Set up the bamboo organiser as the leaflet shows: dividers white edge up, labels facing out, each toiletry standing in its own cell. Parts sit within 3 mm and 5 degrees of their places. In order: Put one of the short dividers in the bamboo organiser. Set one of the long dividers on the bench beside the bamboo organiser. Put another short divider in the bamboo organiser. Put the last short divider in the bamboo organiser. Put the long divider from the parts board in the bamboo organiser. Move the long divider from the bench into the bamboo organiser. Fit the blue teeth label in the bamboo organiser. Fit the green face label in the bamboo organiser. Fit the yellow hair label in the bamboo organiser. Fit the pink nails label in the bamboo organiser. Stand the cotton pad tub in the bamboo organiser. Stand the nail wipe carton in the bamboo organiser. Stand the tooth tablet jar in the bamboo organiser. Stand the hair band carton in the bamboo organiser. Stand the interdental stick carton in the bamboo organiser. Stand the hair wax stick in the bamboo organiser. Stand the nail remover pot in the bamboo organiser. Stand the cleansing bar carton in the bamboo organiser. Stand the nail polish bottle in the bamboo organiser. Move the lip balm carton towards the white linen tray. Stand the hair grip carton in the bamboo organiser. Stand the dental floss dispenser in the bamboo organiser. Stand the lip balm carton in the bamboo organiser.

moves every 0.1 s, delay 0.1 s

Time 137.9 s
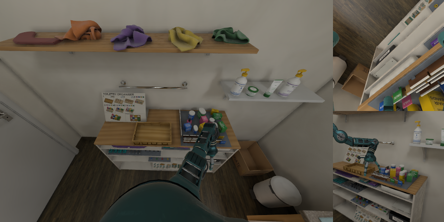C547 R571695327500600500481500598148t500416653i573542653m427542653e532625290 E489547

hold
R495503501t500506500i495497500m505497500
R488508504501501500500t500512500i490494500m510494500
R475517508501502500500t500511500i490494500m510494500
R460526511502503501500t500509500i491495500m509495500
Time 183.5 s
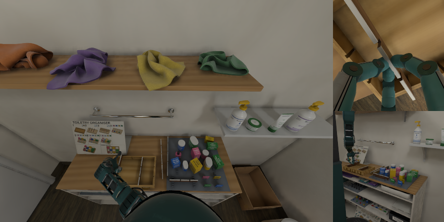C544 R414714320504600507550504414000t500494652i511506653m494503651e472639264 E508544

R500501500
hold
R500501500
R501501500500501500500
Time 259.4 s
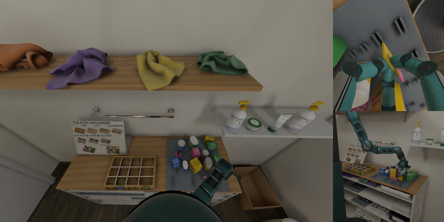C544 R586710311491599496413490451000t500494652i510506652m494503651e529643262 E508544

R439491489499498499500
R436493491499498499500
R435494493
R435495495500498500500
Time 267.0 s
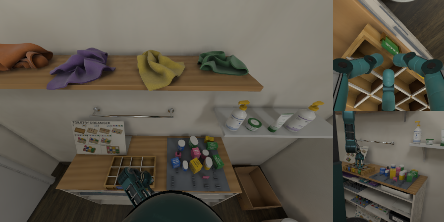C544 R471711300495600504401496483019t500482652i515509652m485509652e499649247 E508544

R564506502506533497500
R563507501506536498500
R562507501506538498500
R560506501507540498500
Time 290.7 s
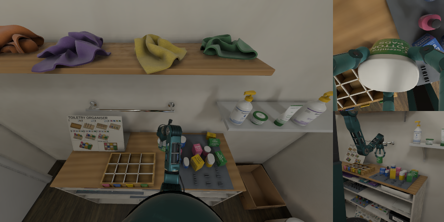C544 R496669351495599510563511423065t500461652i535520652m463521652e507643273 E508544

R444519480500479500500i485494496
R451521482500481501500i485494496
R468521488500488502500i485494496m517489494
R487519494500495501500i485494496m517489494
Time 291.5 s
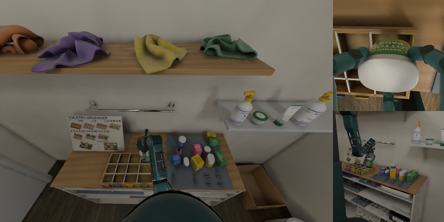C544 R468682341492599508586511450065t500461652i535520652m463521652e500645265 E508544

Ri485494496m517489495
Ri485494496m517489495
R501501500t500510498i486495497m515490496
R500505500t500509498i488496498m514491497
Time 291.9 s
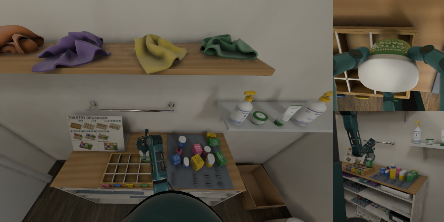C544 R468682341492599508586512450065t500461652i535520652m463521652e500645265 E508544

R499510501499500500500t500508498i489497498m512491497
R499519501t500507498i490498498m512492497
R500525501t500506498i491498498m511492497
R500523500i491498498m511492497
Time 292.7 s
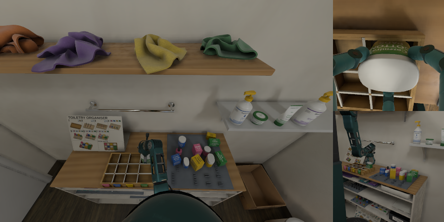C544 R468695341492599507586511450066t500460652i535520652m463521652e500646264 E508544

Ri492499499m511492498
Ri492499499m510492498
Ri492499499m510493498
Rt500494500i505503500m495503500
hold
Rt500493501i505503501m495503501
Rt500495500i505503500m495503500
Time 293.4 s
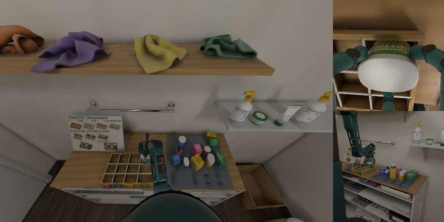C544 R468695341492599507586511450072t500456652i538522652m461523652e500646264 E508544

Rt500499500
Rt500501500i502501500m498501500
hold
Ri499500500
hold
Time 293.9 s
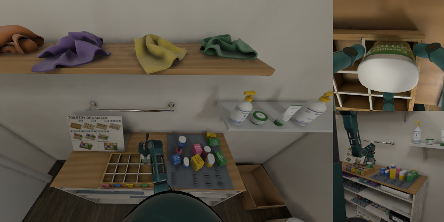C544 R468695341492599507586511450081t500453652i542524653m456525653e500646264 E508544

hold
R500496500t500496500i502501500
R500491500
R500484500
R501479501
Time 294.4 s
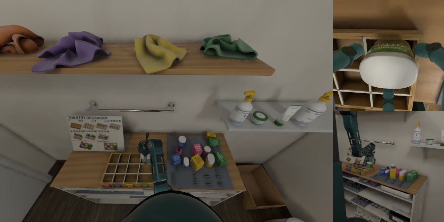C544 R468693341492599507586511450084t500450652i543525653m456525653e500646264 E508544

R506479503500497500500
R512481507501493499500
R518487512502488498500
R524493515503485497500
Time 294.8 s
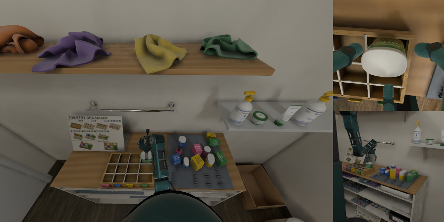C544 R471684344492599509590511457085t500450652i544525653m456525653e501645267 E508544

R528498518503482496500
R531500520504480496500
R536502522504477495500
R540503524504473494500
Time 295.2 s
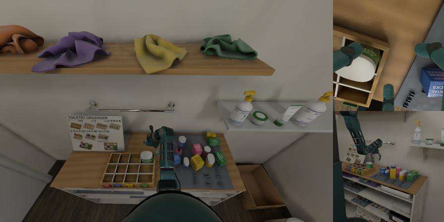C544 R482683351494599512598508480085t500450652i544525653m456525653e504641276 E508544

R544504526505469493500
R547505526505467492500
R548505524505466491500
R547504521504465490500
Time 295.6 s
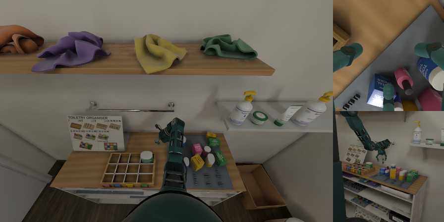C544 R504685363498598518595496531085t500450652i544525653m456525653e511632291 E508544

R546504516503462489500
R546502512502460488500
R546501505501457486500
R545500499500454485500
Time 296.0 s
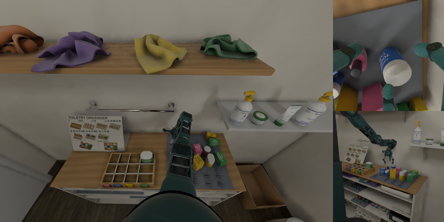C544 R525687369503597522560481578085t500450652i544525653m456525653e519617305 E508544

R543499493497453485500
R541498489494453485500
R538497484492453486500
R535496479490455487500
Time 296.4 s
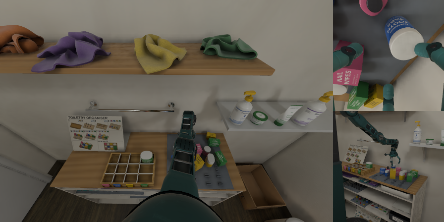C544 R544686366507598520490481598085t500450652i544525653m456525653e522612309 E508544

R530495474490460489500
R523495473491467492500
R513503481494480495500
R505510491498491497500
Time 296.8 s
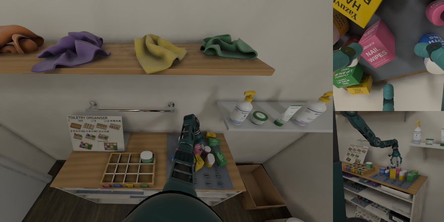C544 R556684355511599511439498579085t500450652i544525653m456525653e521623300 E508544

R501508497
hold
R500501501
hold
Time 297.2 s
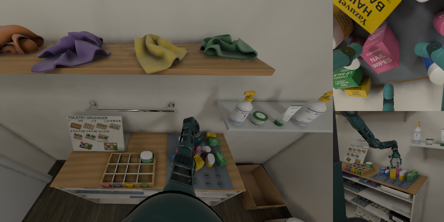C544 R557687353512599511435499576085t500450652i544525653m456525653e521626297 E508544

hold
R499504500
R499510501
R500516501
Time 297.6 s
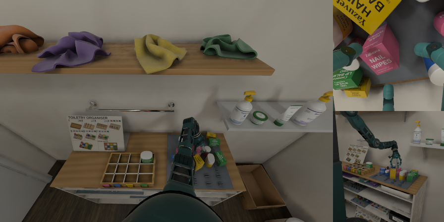C544 R557688353512599511436499576085t500450652i544525653m456525653e521626297 E508544

R500519500
R500517499
R500512500
R500506500
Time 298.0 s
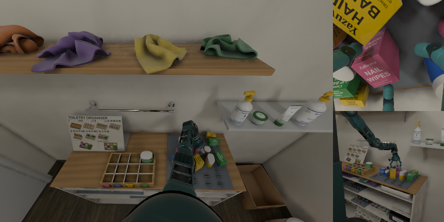C544 R557695353512599511436499576085t500450652i544525653m456525653e521625298 E508544

hold
hold
Rt500508500i498499500m509495500
Rm510494500
hold
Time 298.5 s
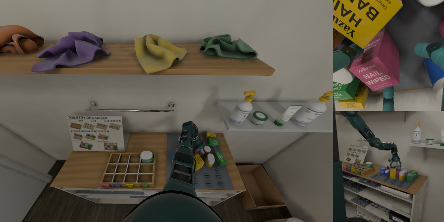C544 R557696353512599511436499576079t500453653i543525653m460523653e521624299 E508544

hold
Rm505497499
Rt500503500m506496499
Rm508495498
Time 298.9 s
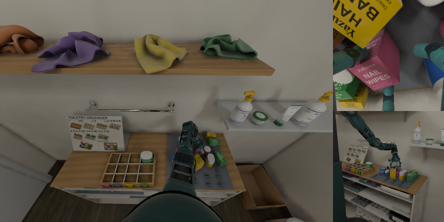C544 R557696353512599511436499576072t500456653i542524653m465520653e521624298 E508544

Rt500505499m508495498
Rt500506499m509495498
Rt500507499
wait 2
R500497500
R499491500
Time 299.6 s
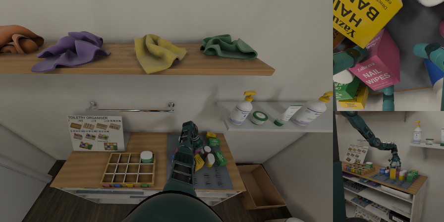C544 R557696353512599511436499576071t500457653i542524653m467519652e521624299 E508544

R497481500500498500500
R493473499499494500500
R483469497497486499500
R471467497496478499500
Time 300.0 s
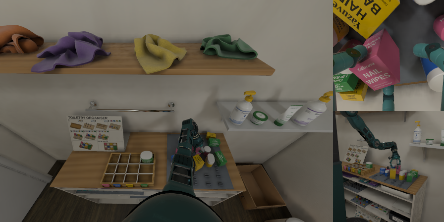C544 R555689353512599511432500574071t500457653i542524653m467519652e520627296 E508544

R459469495496470499500
R449471494495464499500
R443476493494462499500
R440481493494462500500
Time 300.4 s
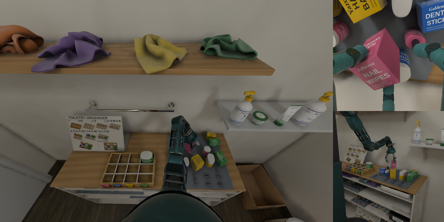C544 R538675351509599509408504539070t500457653i542524653m467519652e510634289 E508544

R438486494495462501500
R437489495496463501500
R437492495496463502500
R437495494496464503500
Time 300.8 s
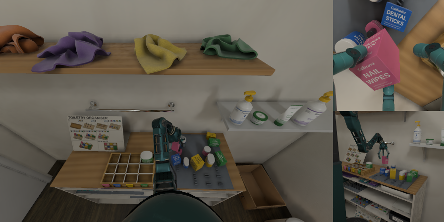C544 R511668349505600506402506482070t500457653i542524653m467519652e499638282 E508544

R437497494497464503500
R437498495498464503500
R437500495498464504500
R437501495498465504500
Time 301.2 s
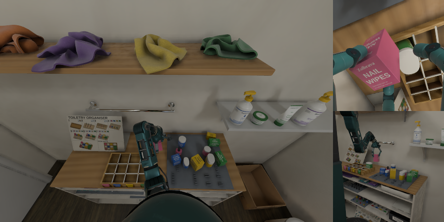C544 R487667346500600502421501438070t500457653i542524653m467519652e491639278 E508544

R437503495499465504500
R436505495499465505500
R437507495500465506500
R437510495500465506500
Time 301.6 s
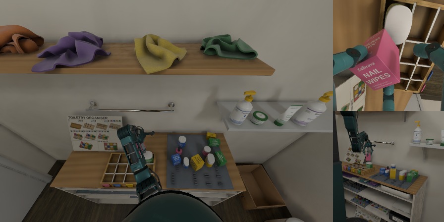C544 R455668343495600497471496404070t500457653i542524653m467519652e484638277 E508544

R438512495500466506500
R439515495501467507500
R443520495501469507500
R450523495501473506500
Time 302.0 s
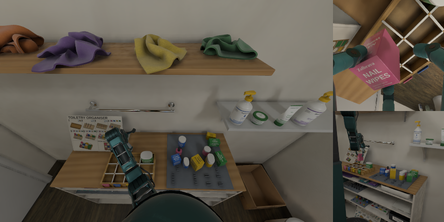C544 R428673341490599493524496403070t500457653i542524653m467519652e476635278 E508544

R468522498501483505500
R487519500501493503500
R498511500
hold
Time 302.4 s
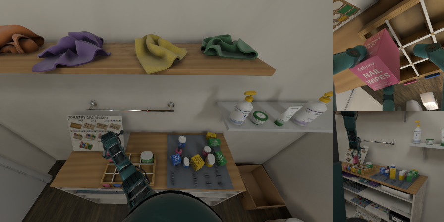C544 R413682339487599491550499413070t500457653i542524653m467519652e472632279 E508544

hold
hold
hold
R499502500500502501500
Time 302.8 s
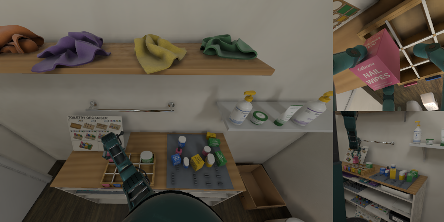C544 R413683339486599491550499413070t500457653i542524653m467519652e472633279 E508544

R499504499501503501500
R499510497501503500500
R498517498501503500500
R499522499
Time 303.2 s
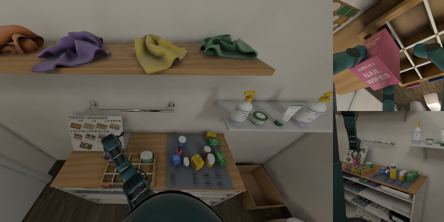C544 R413686339485599493547501412070t500457653i542524653m467519652e473633278 E508544

R500522500
R501516500
R501510500
R500506500
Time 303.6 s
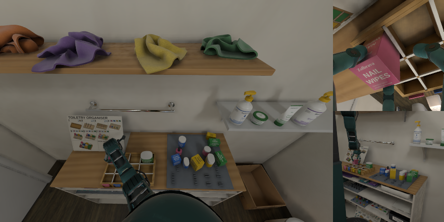C544 R412694339485599493545501411070t500457653i542524653m467519652e473634277 E508544

R500502500
hold
hold
Rt500501500m499500500
hold
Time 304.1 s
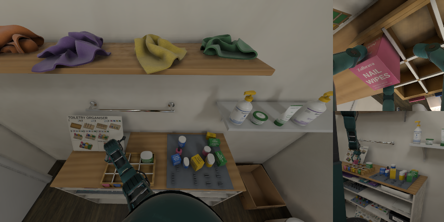C544 R412696339485599493545501411070t500457653i542524653m467519652e473634277 E508544

hold
Rt500496500m498501500
Rt500495500m497502500
hold
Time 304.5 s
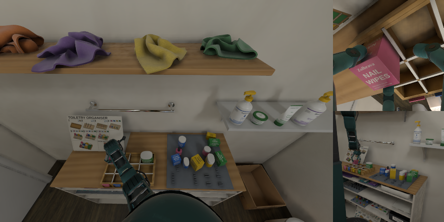C544 R412696339485599493545501411073t500455653i542524653m465520653e472634277 E508544

R500501500t500496500
Rm498501500
Rm498501500
Rm498501500
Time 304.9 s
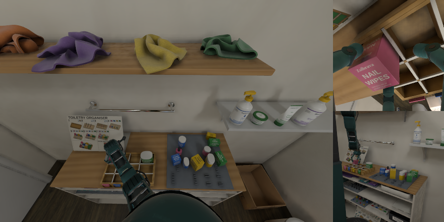C544 R412696339485599493545501411079t500450653i542524653m462522653e473634277 E508544

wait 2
R500485500
R500473500
R500480499
hold
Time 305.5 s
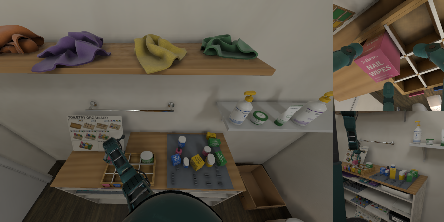C544 R412690339485599494545501411080t500449653i542524653m460523653e473634277 E508544

R500500500t500501500
R500500501
hold
hold
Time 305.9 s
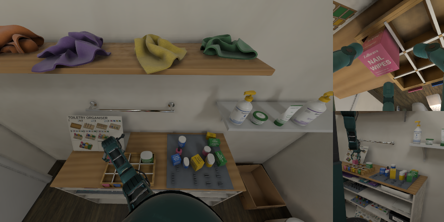C544 R412689339485599493545501411080t500450653i542524653m460523653e473634277 E508544

R509498502500503499500t500505500i496498500m501499500
R520496505499507499500t500508498i490494498m510494498
R536494509498512498500t500502500i498499500m501499500
R549491513498517497500t500505499i495497499m505497499
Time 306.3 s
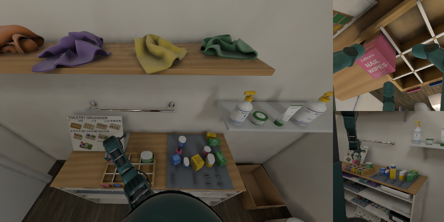C544 R417688340486599494541500409073t500454653i539522652m463522652e475635277 E508544

R558491515498520497500t500499501i503502501m496503501
R561492516498521497500
R562494516499522496500
R562495516499522496500
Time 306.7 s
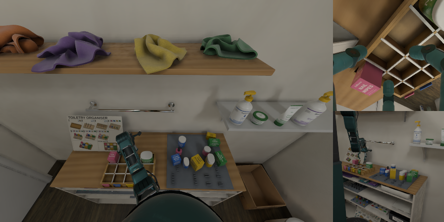C544 R440684346488599495513496401070t500456653i538522652m463521652e483638276 E508544

R562496516499522497500
R562497516499522497500
R562498516499521496500
R562498517499521496500
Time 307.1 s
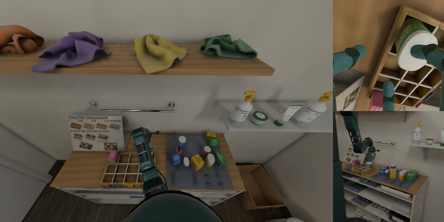C544 R468682353490599497480495402073t500455653i539522653m462522653e492640277 E508544

R562499517499522496500
R561499517500522497500
R561499517501522497500
R562500517500521497500
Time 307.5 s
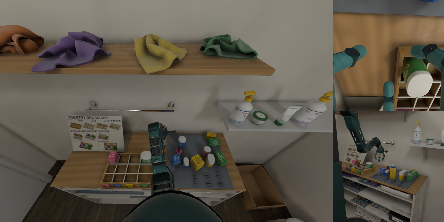C544 R495682360494600498449495414073t500455653i539522653m462522653e499638282 E508544

R562500518500521497500
R560501519500522497500
R554504519500520497500
R546506518500517497500
